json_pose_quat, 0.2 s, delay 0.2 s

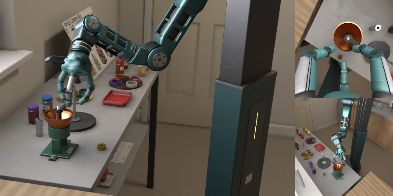R 253 457 185, 7 18 -98, 59 -80 -11, 50, tips 0 -33 152, 29 17 152, -29 17 153. Base. Camera -842 1385 774, 60 -71 -38, -76 -65 4
{"arm": {"position": [0.253, 0.457, 0.185], "rotation": [0.076, -0.948, -0.304, -0.061], "gripper": 0.050, "thumb": [0.000, -0.033, 0.152], "index": [0.029, 0.017, 0.152], "middle": [-0.029, 0.017, 0.153]}, "base": [0.000, 0.000, 0.000]}

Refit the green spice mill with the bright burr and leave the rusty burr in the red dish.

{"arm": {"position": [0.281, 0.488, 0.166], "rotation": [0.000, -0.968, -0.252, 0.000], "thumb": [0.000, -0.033, 0.153], "middle": [-0.029, 0.017, 0.152]}}
